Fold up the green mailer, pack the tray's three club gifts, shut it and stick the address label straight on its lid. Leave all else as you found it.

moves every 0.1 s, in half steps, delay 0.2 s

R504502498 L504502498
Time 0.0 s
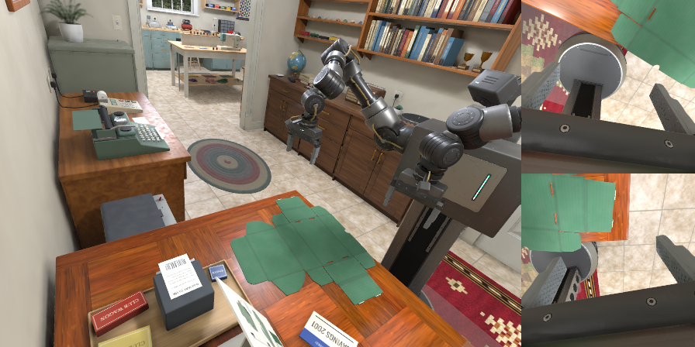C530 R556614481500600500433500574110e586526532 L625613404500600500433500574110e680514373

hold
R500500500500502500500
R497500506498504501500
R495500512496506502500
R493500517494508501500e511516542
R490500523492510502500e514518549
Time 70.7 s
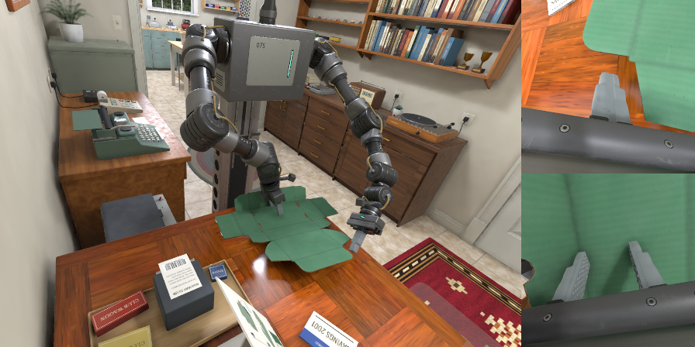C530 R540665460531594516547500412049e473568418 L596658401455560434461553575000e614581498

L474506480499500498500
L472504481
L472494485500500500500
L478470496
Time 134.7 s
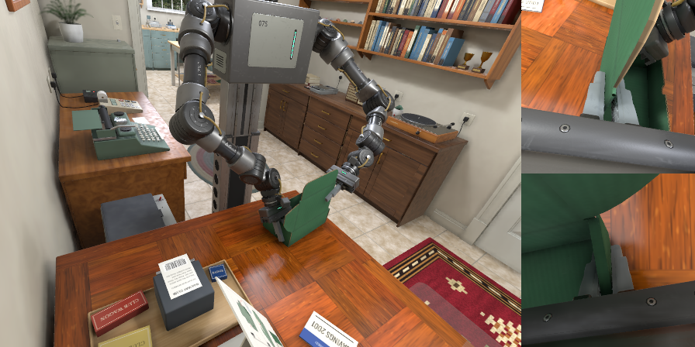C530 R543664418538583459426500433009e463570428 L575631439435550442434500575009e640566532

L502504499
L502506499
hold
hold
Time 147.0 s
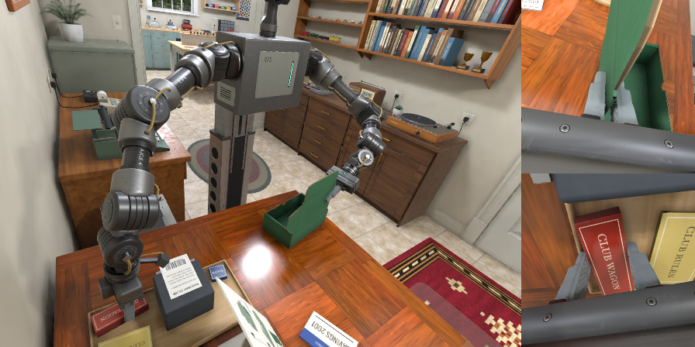C530 R440662347493600495564500423044e440557403 L575632439435550442433500575008e639582538

R501440502
R501446502
R501472502
hold
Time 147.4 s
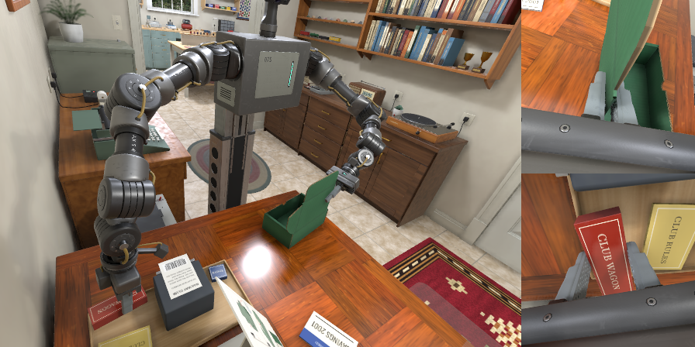C530 R440652347494600494564500423044e435552403 L575632439435550442433500575008e639582538

hold
hold
R500454500
R505412504
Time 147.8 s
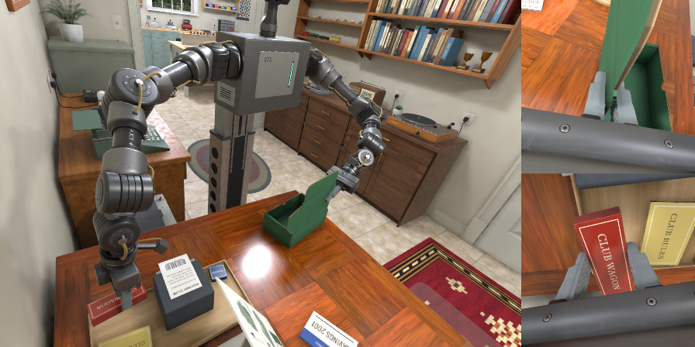C530 R440651347493600495564500423044e434549403 L575632439435550442433500575008e639582538

R528414524
R555446548500498500500
R574474563e476476510
R579492569
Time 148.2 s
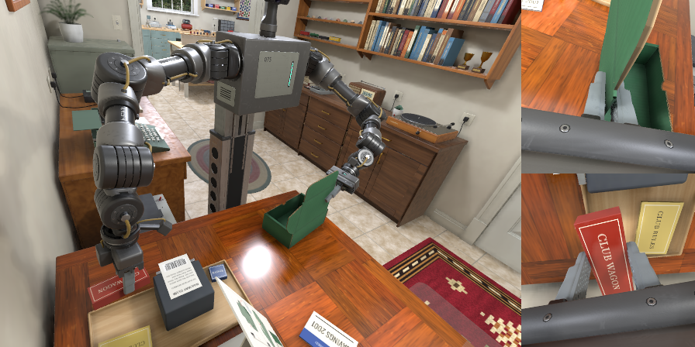C530 R445636352494600494565499424044e426541406 L575632439435550442433500574008e639582538

R583500572503498501500
R584500573502496499500
R587500574
R584502573502498499500
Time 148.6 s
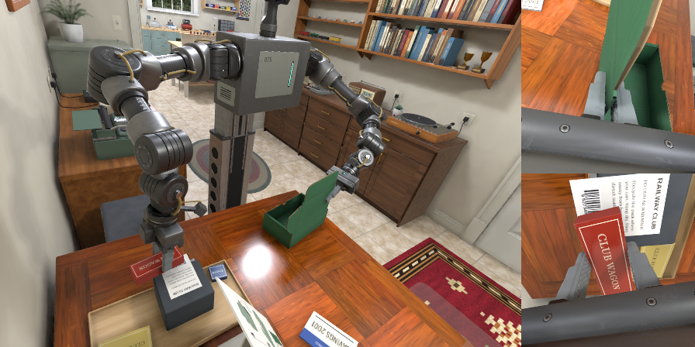C530 R463635366493600494566500425044e426539406 L575632439435550442433500575008e639582538

R587502574e543498482
R585502571500498500500e552496479
R586500572500496500500e560498477
R583502572e565502482
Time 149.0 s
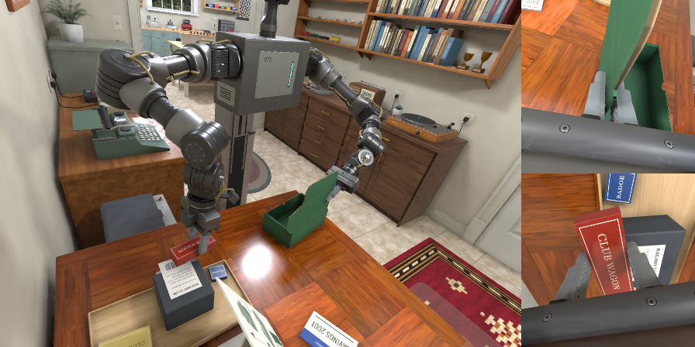C530 R481635381494600493567499426044e435539402 L575632439435550442433500575008e639582538

R584500573502498499500e574504481
R583500572502498499500e577504484
R584502573e590502486
R583502572500498500500e601490490
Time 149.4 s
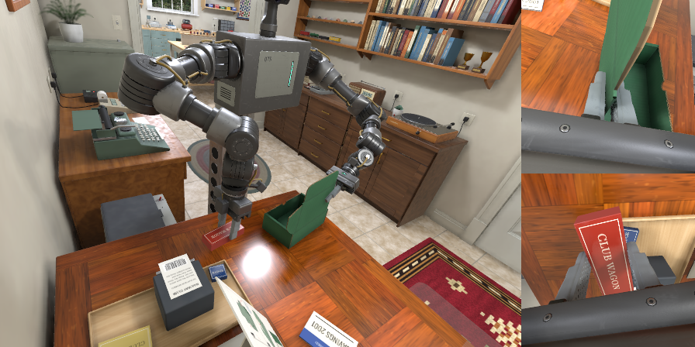C530 R499635396494600494568500427044e450540398 L575632439435550442433500574008e639582538

R586500572500496500500e608488495
R585502571e606498500
R584504573e608506508
R583504572e608506516
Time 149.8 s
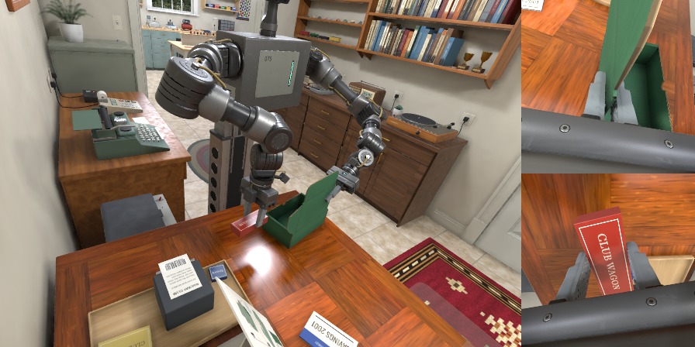C530 R517636411494600493570500428044e472539397 L575632439435550442433500575008e639582538

R584506573e612494524
R583508572e613494533
R582506570e605502537
R580510571e597512542
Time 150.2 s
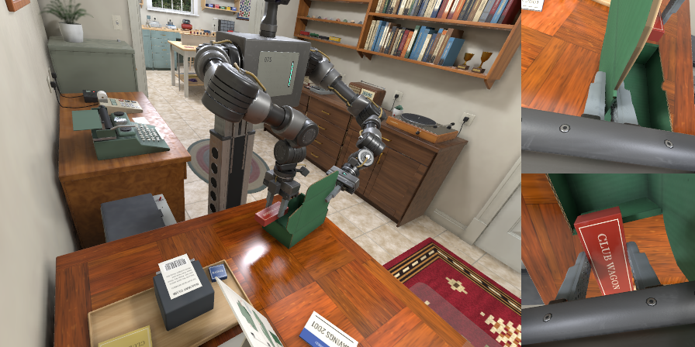C530 R533637424494600494570500428044e490539400 L576632439435550442433500575008e639582538

R565528559
R547550541
R525566521
R508572507
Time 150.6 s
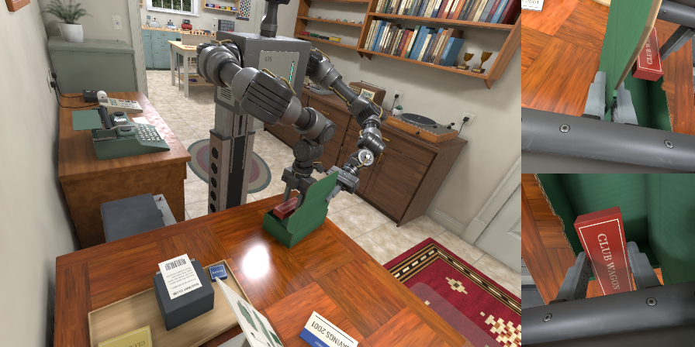C530 R549642437493600494570500428044e511541408 L576632439435550442433500574008e639582538

R500570500
R499560498
R499544498
R500530500500500500510
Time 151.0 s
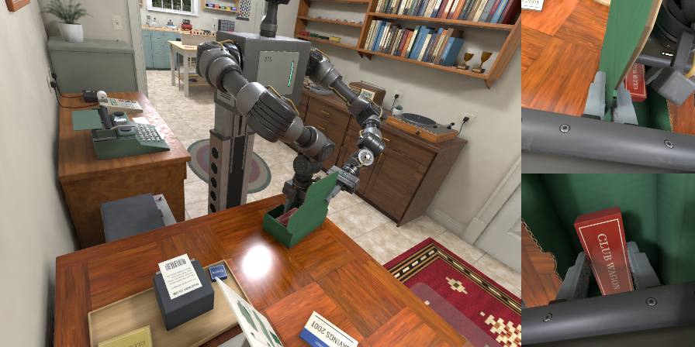C530 R551658439494600494570500428044e515555412 L576632439435550442433500574008e639582538

R498516501
hold
hold
hold
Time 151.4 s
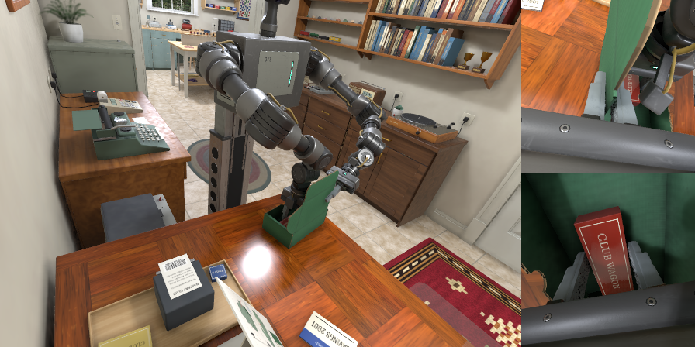C530 R551662439493600494570500428054e515559413 L576632439435550442433500574008e639582538

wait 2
R498462501
R499424503
R498406501
R490414494
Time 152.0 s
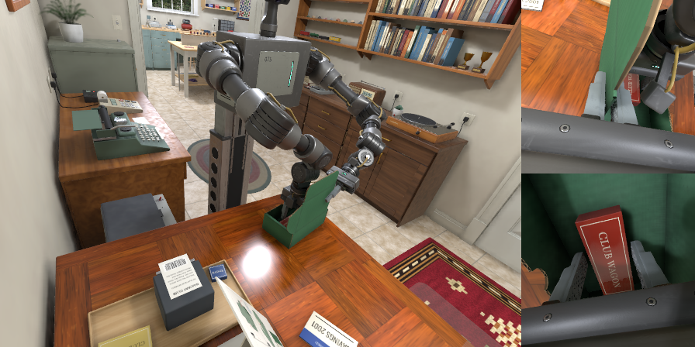C530 R550660439493600494570500428054e515557412 L576632439435550442433500575008e639582538

R467430472502500499500
R443456451504500495497
R425480435506500494500
R418498430506500494500
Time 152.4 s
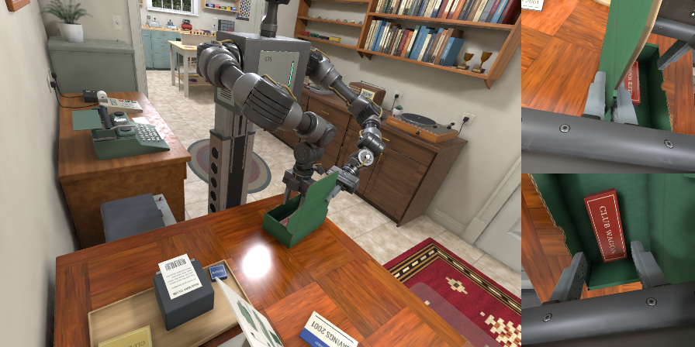C530 R546641435495600494570500428054e505543405 L576632439435550442433500574008e639582538

R417504428504500495500e383494467
R420504429503500496496e382488474
R419500428500502496500
R417500428496506497496
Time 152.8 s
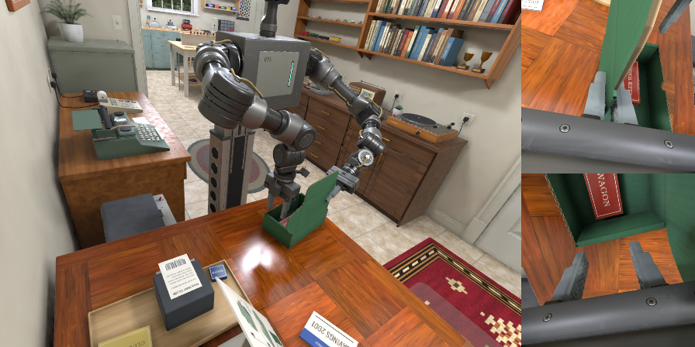C530 R531640423498600498570500428051e485542399 L575632439435550442433500575008e639582538

R416498427494508497500
R415496425492510497496
R416496427492510497500e401490509
R416496427492508497497e404490515
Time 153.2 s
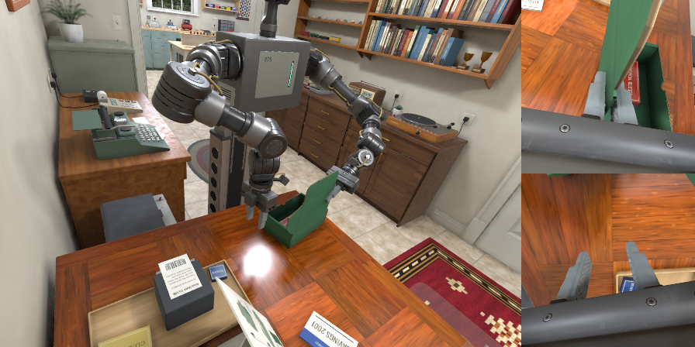C530 R511640406502600495566496425039e456541397 L576632439435550442433500574008e639582538

R416496427490508498500e407494517
R417496428490510498496e414498521
R417496428491510496500e417498528
R416496427491510496496
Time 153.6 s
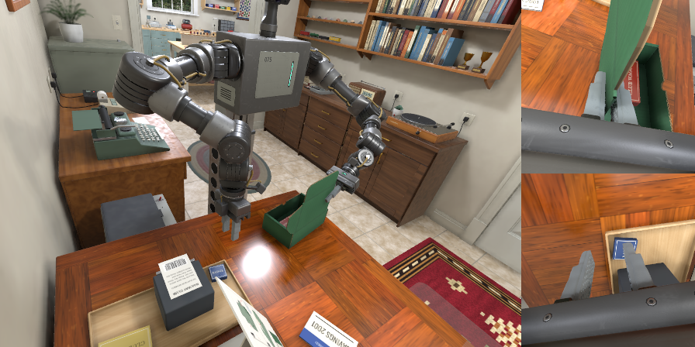C530 R493639390503599489561490422032e436539402 L576632439435550442433500574008e639582538

R417494424489510497500
R416494427490508498496
R416496427491508496500
R416496427491510496496
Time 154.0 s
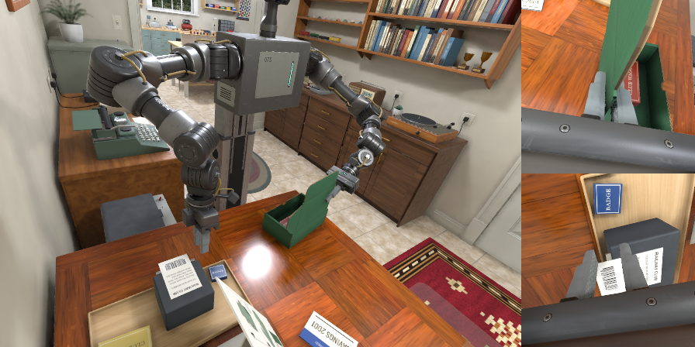C530 R477638377504598483556484419028e424539407 L576632439435550442433500574008e639582538

R418496426491510496500
R420496422489508497490
R433502416487506493500
R446508406485504492490e504504495
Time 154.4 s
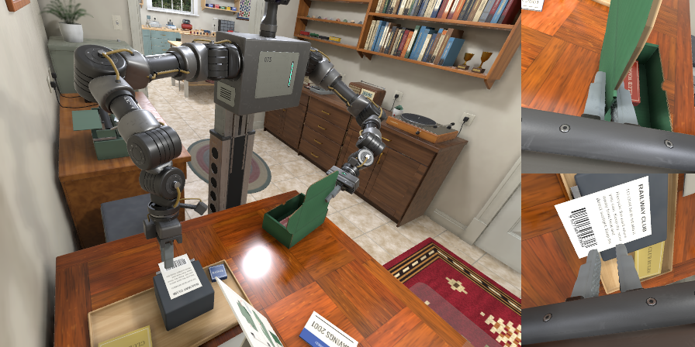C530 R459637361506597477550477416020e414541412 L576632439435550442433500574008e639582538

R461520401484502491500e525506487
R477534401483500489500
R503558419484498491500
R521574441485498492500
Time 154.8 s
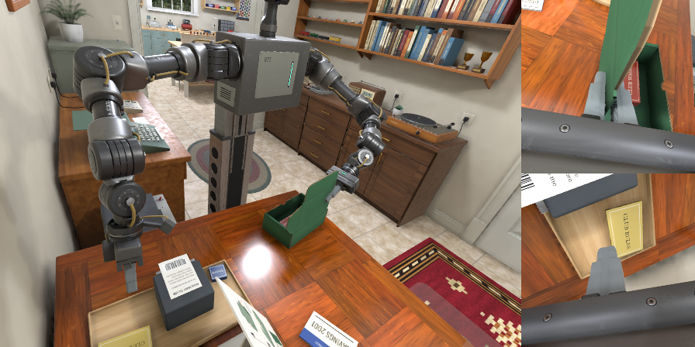C530 R446640339511593466545465418000e417543410 L575632439435550442433500574008e639582538

R521554471490500494500
R510522493
R504502503497500499500
R504500503
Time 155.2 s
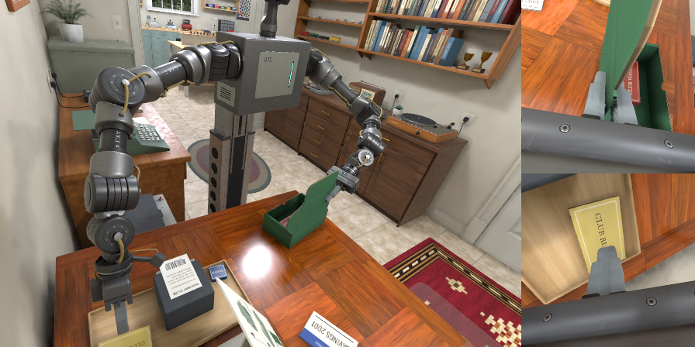C530 R447652329516590459544456422000e425551407 L576632439435550442433500575008e639582538

R503504501
R503518501
R504532503
R504538503
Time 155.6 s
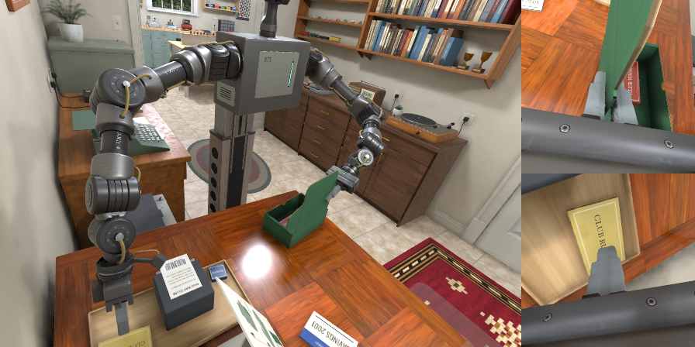C530 R448652329516589458544456422000e425551407 L575632439435550442433500574008e639582538

R502538504
R502528504
R501520502
R500512500
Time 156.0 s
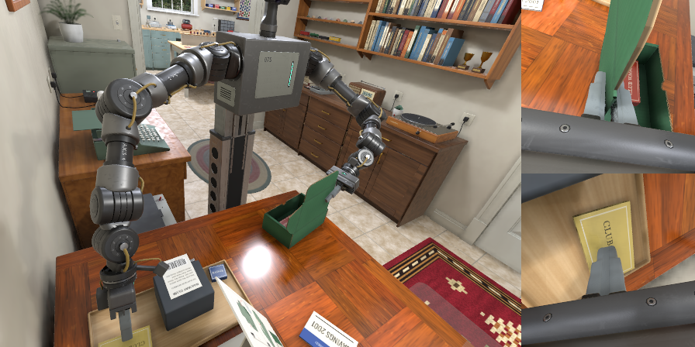C530 R448660329516589458544456422000e429556406 L576632439435550442433500575008e639582538

R499508503
R490504519
R479506538
R475506547
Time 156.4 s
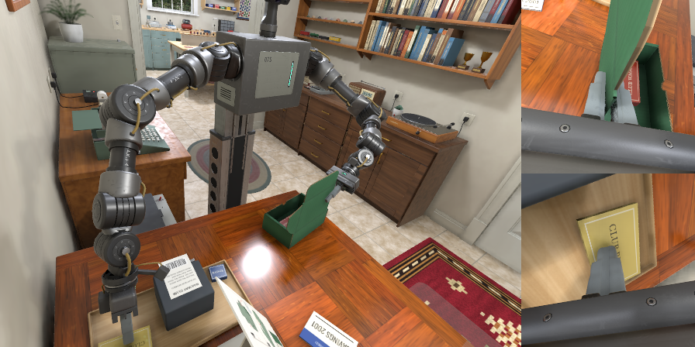C530 R448662330516589458544455422000e428558407 L576632439435550442433500574008e639582538

R474506550
R474506550
R476502544
R484490529507500505500
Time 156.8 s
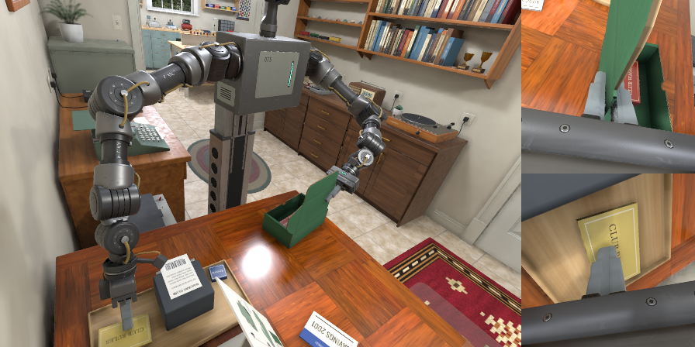C530 R444662339516589457544455422000e419554411 L576632439435550442433500574008e639582538

R492478511513500507522
R506476499516502509500
R509480495523504513540e544488472
R511484494525504514527
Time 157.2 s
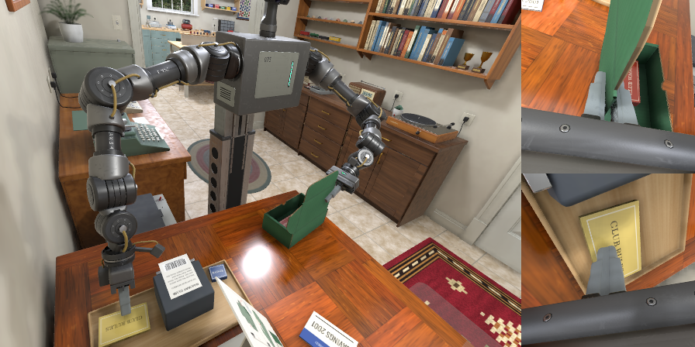C530 R441660344513592463545461420009e417551412 L575632439435550442433500575008e639582538

R510484493524506515535
R508484494525506516500
R510482493525504516530
R511482494525504516500
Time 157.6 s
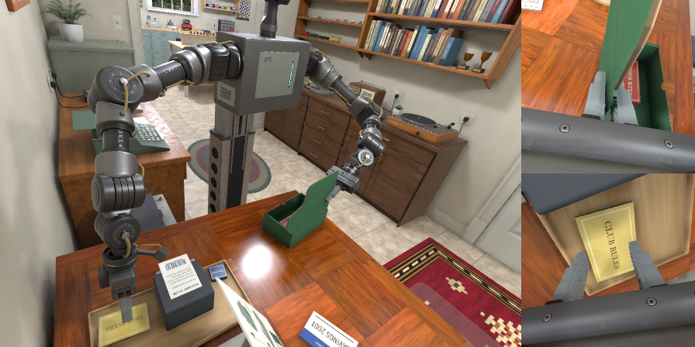C530 R443656343503598479545479413064e429550405 L575632439435550442433500575008e639582538

R509484495522506516500
R507490496514504509500
hold
hold
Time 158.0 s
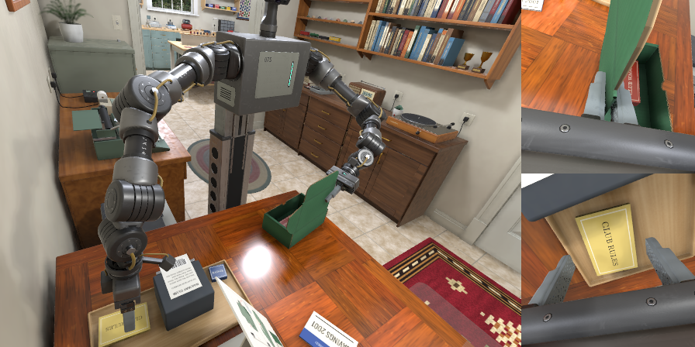C530 R445653341493600495543499410087e446553400 L575632439435550442433500575008e639582538

hold
R502520499
R502540499
R501544497
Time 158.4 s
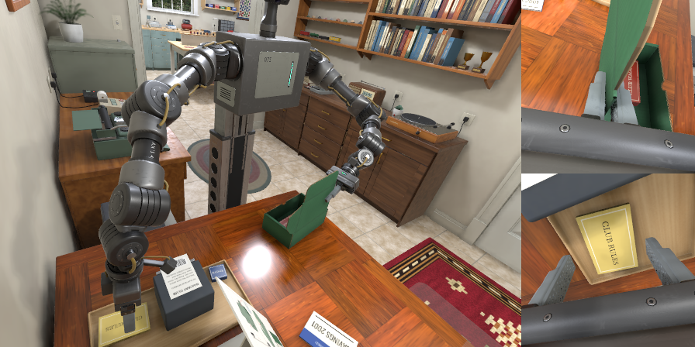C530 R445653341492600496543500410087e448554400 L575632439435550442433500574008e639582538

R499536498
R500528500
R500522500
R502514499
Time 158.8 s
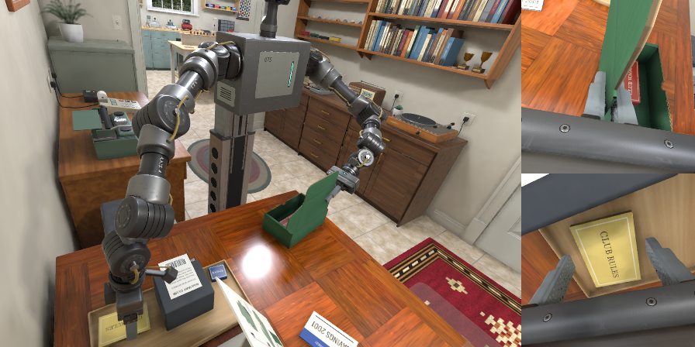C530 R445662341492600496543500410087e453562401 L576632439435550442433500575008e639582538

R500508500e512520505
Re510514502
hold
hold
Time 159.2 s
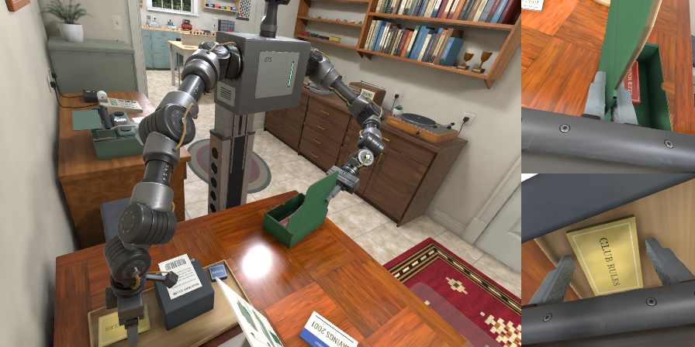C530 R445664341492600496543500410087e455566402 L576632439435550442433500575008e639582538

R500498500500500500478
hold
R500500500
hold
R500498500
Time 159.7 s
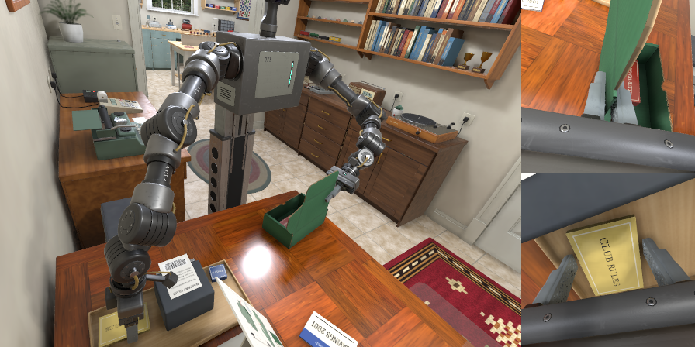C530 R445664341492600496543500410072e455566402 L576632439435550442433500575008e639582538

R500486500
R500470500500500500493
R500450500
R500440500
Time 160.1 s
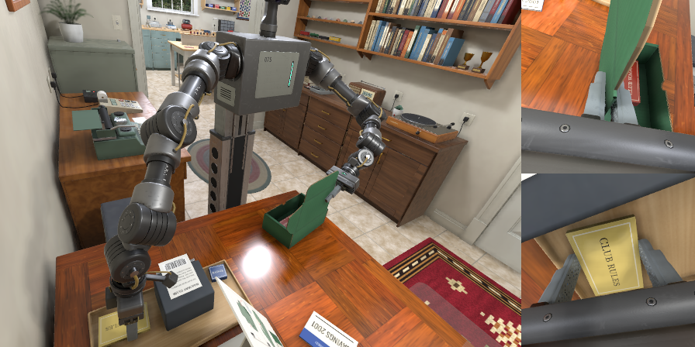C530 R445663341492600496543500410071e455565401 L576632439435550442433500575008e639582538

R501458502
R501484502
hold
hold
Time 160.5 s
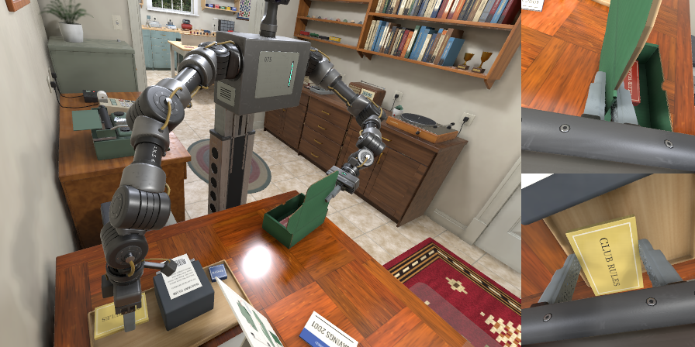C530 R445653341492600496543500410071e448556400 L576632439435550442433500574008e639582538

R500454500
R504412507
R527414529500496500500
R553446553500492500500
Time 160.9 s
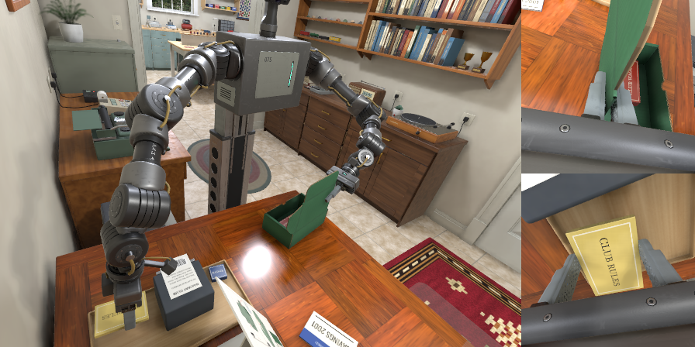C530 R445650341492600496543500410071e447553400 L576632439435550442433500575008e639582538

R572474568501490502500
R579494576503490501500
R582502579502490499500
R582502579502490499500
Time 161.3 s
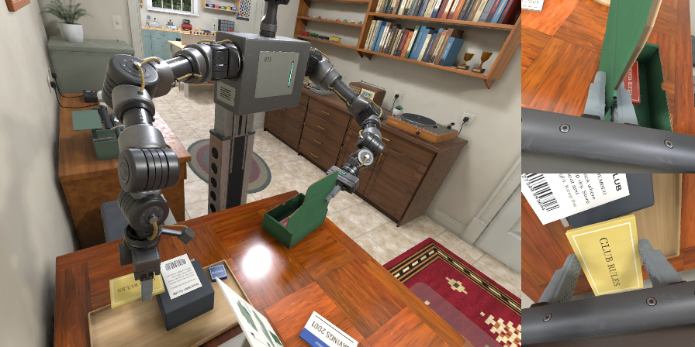C530 R455637350492600495547499412071e435542402 L575632439435550442433500574008e639582538

R583502580502490499500e515494494
R583502580502490499500e527488490
R581502581502490499500
R580502580502488499500
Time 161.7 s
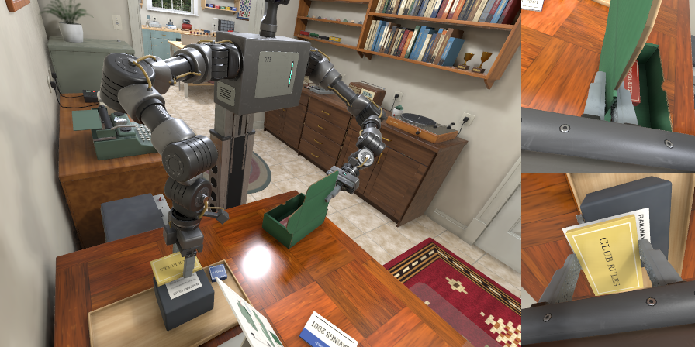C530 R474638368492600495554500416071e436540402 L575632439435550442433500575008e639582538

R580502580502488499500
R580502580502490499500
R582502579500490500500e569500486
R582502579500490500500
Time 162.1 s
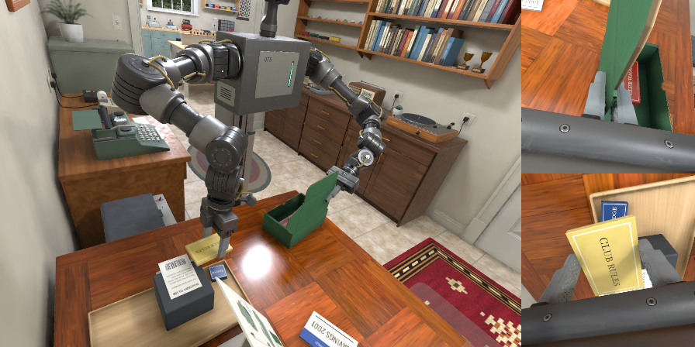C530 R491638385493600495561500421071e446541399 L575632439435550442433500575008e639582538

R580500578500490500500
R580500580503490501500
R582502579502490499500e602500500
R581504577500492500500e608498507
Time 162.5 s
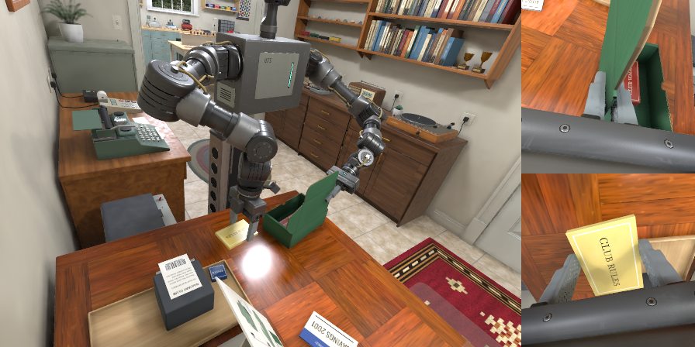C530 R507638399493600494566500425071e458542397 L576632439435550442433500575008e639582538

R580504575e609500513
R583508576500498500500e615494521
R585508575e617494529
R584506573e609504535
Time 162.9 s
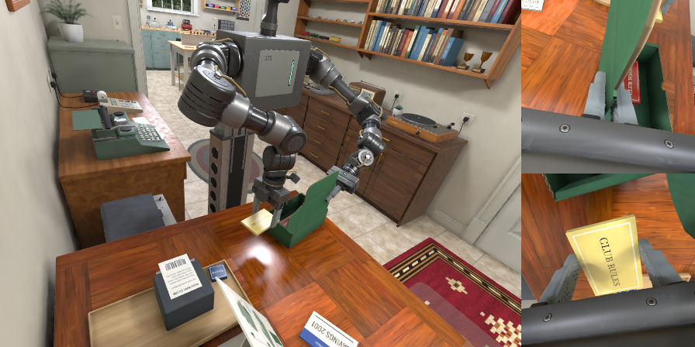C530 R527639417494600494570500428071e487541399 L576632439435550442433500574008e638582538

R582508574e600514540
R579512569e593514544
R556538550
R531560529
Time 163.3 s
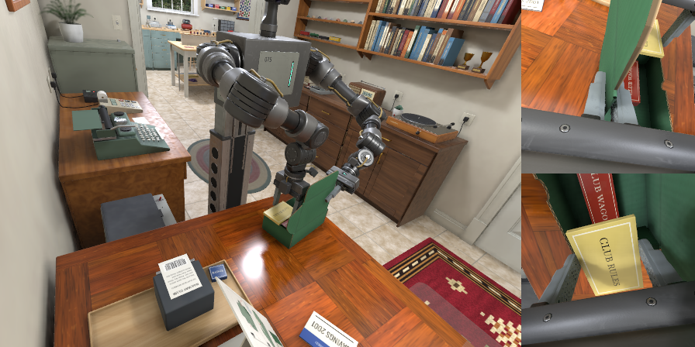C530 R543641431493600493570500429071e504542405 L576632439435550442433500574008e639582538

R512568510
R503560501
R499546498
R498532501500500500510
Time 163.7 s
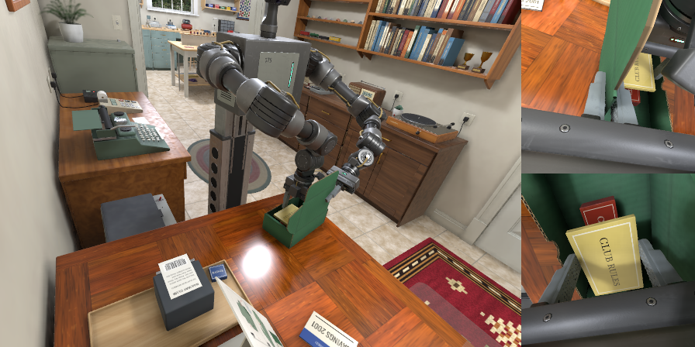C530 R551653438493600494570500429071e515553411 L576632439435550442433500574008e639582538

R498516501
hold
hold
hold
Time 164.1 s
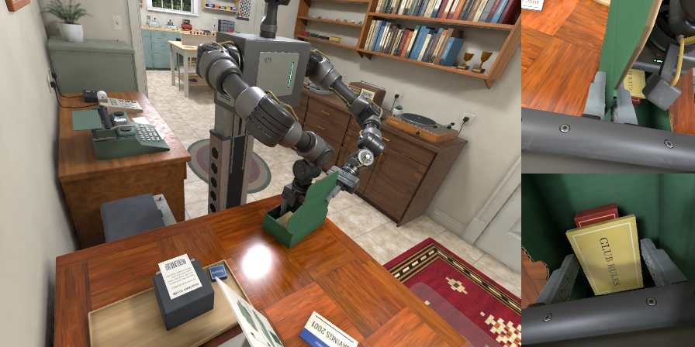C530 R551659438493600494570500429081e515557412 L576632439435550442433500574008e639582538

hold
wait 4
R497462499
R496424497501500497494
R486414487e474434476
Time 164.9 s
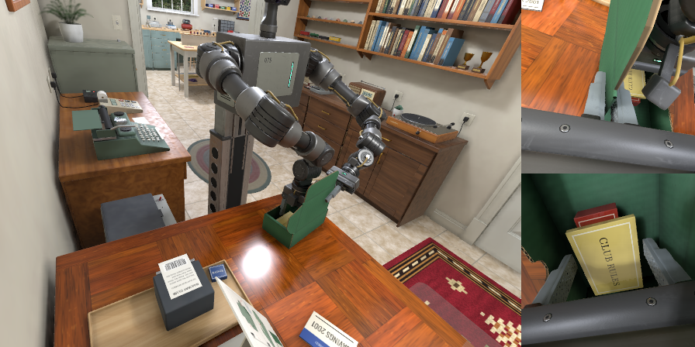C530 R551658438493600494570500429081e515557412 L576632439435550442433500574008e639582538

R468426474502502499480e454438468
R445454452504504498500e424456459
R427482435506506494486
R418496426506508494500
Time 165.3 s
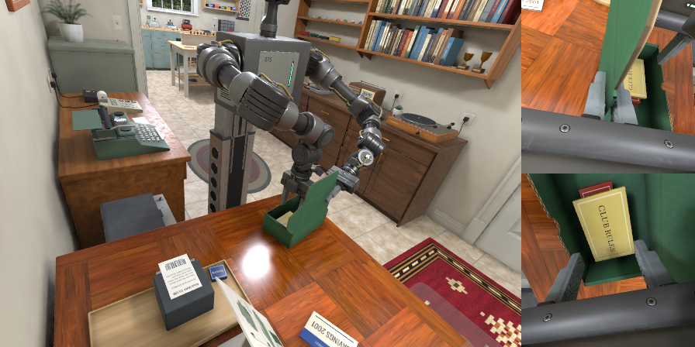C530 R546642434495600495569499428061e509545407 L576632439435550442433500574008e639582538

R416500427506510494487
R420500425504512495500
R421502424503514496489e388494485
R422506421502516499500e399494492
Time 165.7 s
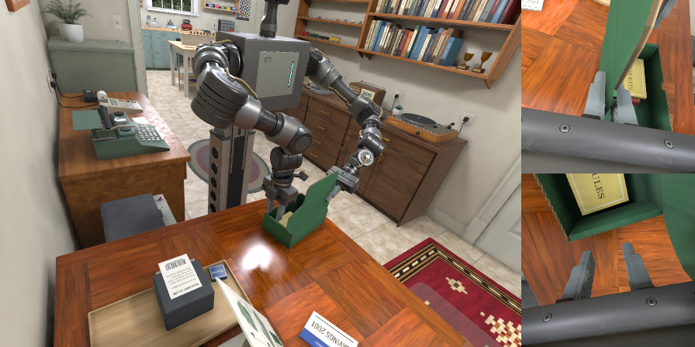C530 R527641417499600499564500423035e478542398 L575632439435550442433500574008e639582538

R423508418502520499488e404498499
R426510419502522499500e413500503
R425512418500522500488e424502506
R428512418499520498500e436500507
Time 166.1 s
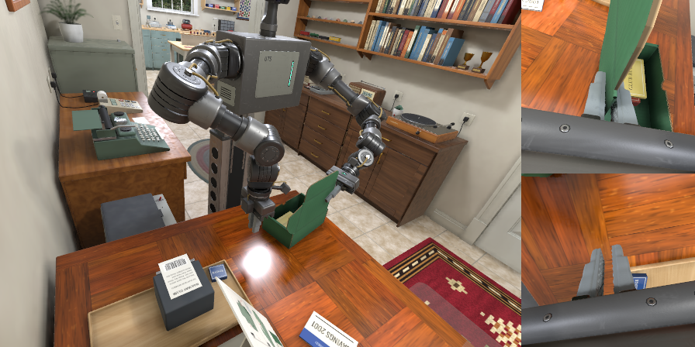C530 R512642402501600501554500416012e462541397 L576632439435550442433500574008e639582538

R429518417499520498500e446502508
R435542428500512500500e463520508
R446560440500506500500
R469544467
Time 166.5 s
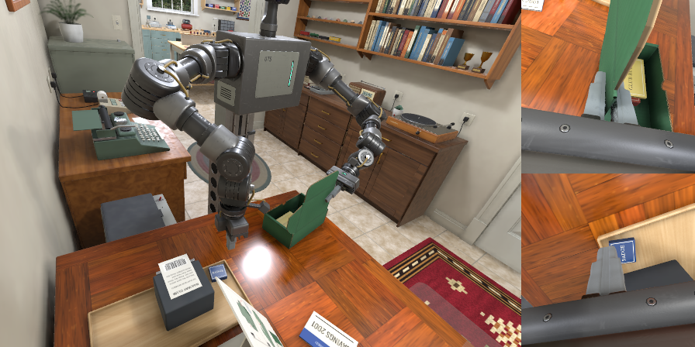C530 R495648384502600501541500409000e447543399 L575632439435550442433500574008e639582538

R489514488
R500500500
hold
hold
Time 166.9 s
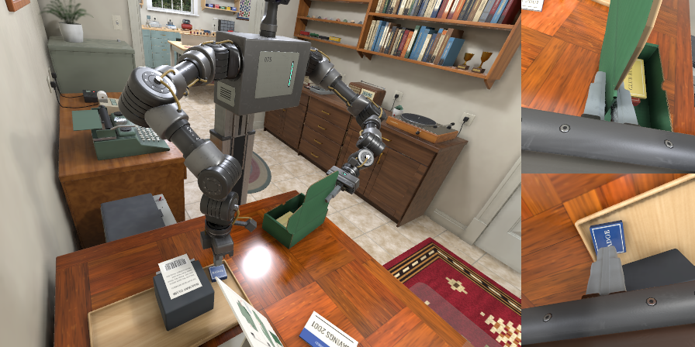C530 R491653379502600501540501408000e446546399 L575632439435550442433500575008e639582538

hold
R503500501
hold
hold
hold
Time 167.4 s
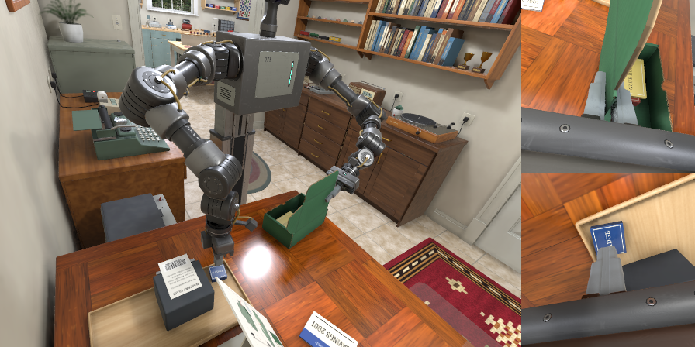C530 R491653379502600501540500408000e446546399 L576632439435550442433500574008e639582538

R500514500
R500526500
R501532502
R503532501
